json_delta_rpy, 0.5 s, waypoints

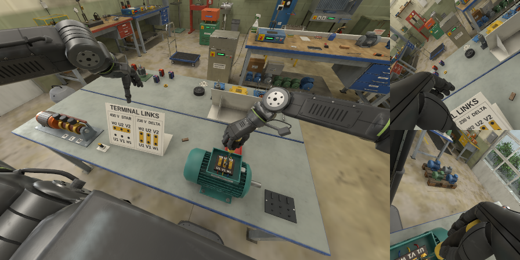R 423 -20 396, -2 -1 -100, -54 84 1, 19, tips 16 23 104, 18 52 105, 3 56 105, -11 47 100, -23 50 92. L 444 371 527, 0 0 -100, -98 -21 0, 81, tips 13 10 103, 18 -89 104, 3 -90 105, -11 -90 102, -24 -88 86. Base. Camera 127 28 802, 61 21 -77, 33 -94 0

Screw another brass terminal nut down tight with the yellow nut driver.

{"right": {"position": {"x": -1.3, "y": 3.1, "z": -1.7}, "rotation": {"roll": 0.2, "pitch": -0.4, "yaw": -50.7}, "grip": 0.05, "thumb": {"thumb_x": -3.1, "thumb_y": 26.2, "thumb_z": -10.1}, "index": {"index_x": -0.8, "index_y": -10.0, "index_z": -3.1}, "middle": {"middle_x": 1.2, "middle_y": -14.7, "middle_z": -5.8}, "ring": {"ring_x": 1.1, "ring_y": -2.1, "ring_z": -1.1}}, "left": {"position": {"x": -0.9, "y": -1.7, "z": 0.3}, "rotation": {"roll": 0.1, "pitch": 0.0, "yaw": 0.0}}, "base": {"forward": -0.1, "left": 0.0, "turn_left": 0.0}}
